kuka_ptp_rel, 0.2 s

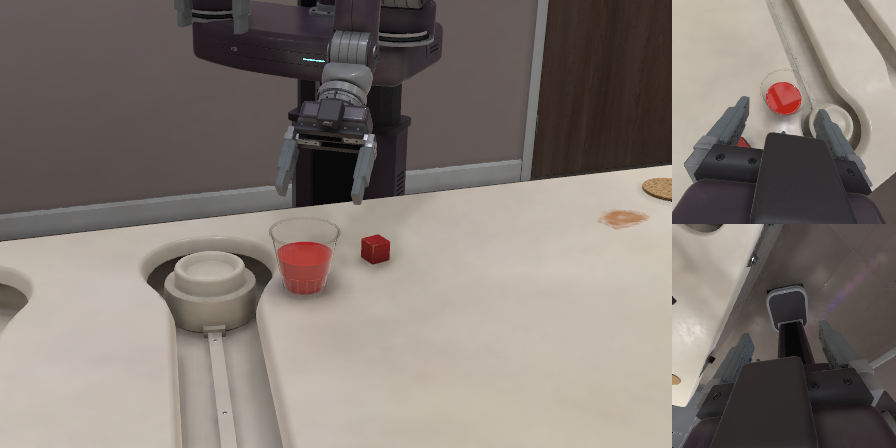R joints -32 13 -1 114 0 54 32, 350 -7 271, 0 0 -100, 0 -100 0, 94. L joints 12 25 37 101 -1 -33 0, 561 293 118, 75 15 -64, 19 -98 0, 94. Torso joints 818. Camera 1635 839 593, -82 -40 -40, -44 90 2

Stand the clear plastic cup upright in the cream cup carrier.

R: PTP_REL {A1 0.01, A2 0.05, A3 0.00, A4 -0.06, A5 0.00, A6 0.02, A7 -0.02}
L: PTP_REL {A1 -0.18, A2 0.08, A3 0.00, A4 -0.10, A5 0.75, A6 0.00, A7 -0.71}
